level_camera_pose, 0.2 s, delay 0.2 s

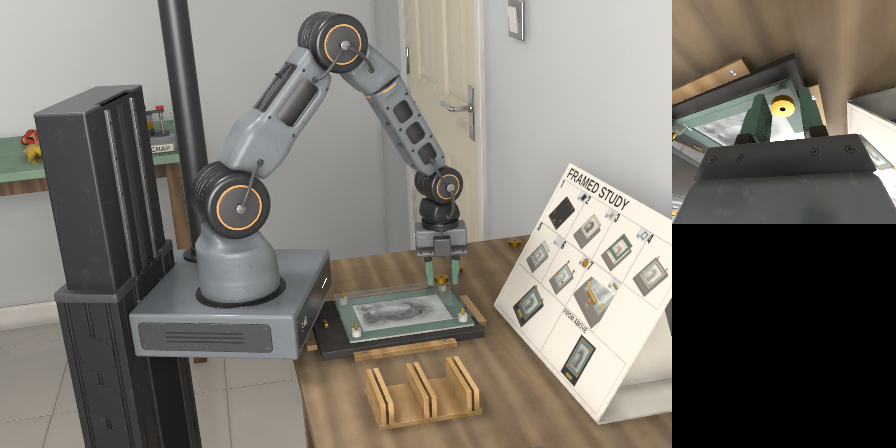R 155 659 1540, 0 100 0, 100 0 -3, 36. Base. Camera 711, -3 33 94, 100 8 0
R539665635500600500600500497036 B500500500

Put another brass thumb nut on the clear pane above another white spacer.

R539663635500600500600500497046
